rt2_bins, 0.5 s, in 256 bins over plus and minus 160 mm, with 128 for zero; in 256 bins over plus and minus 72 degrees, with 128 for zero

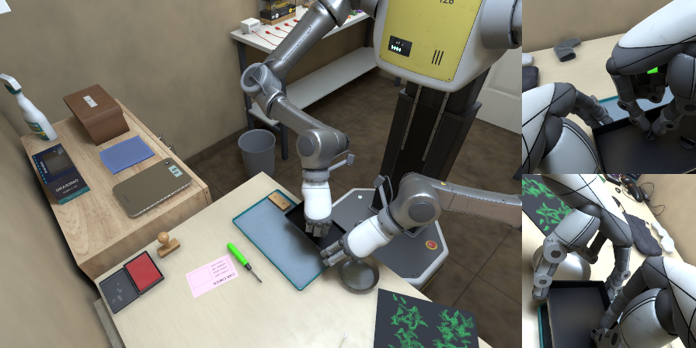R 534 71 77, -2 -5 -100, 67 74 -5, 0, tips 17 41 134, 18 59 135, 7 47 70, -11 45 62. L 521 128 59, -4 -46 -89, -100 0 4, 82, tips 11 -2 134, 26 -100 135, 7 -100 135, -11 -47 60. Base. Camera 919 392 777, -40 -59 -70, -77 63 -8

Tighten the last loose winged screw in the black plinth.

0 129 128 127 132 131 221 235 128 124 129 128 133 128 128 128 132 128 127 133 128 128 128 128 128 128 90 128 128 128 128 128 128 128 128 128 128 128 128 128 128 128
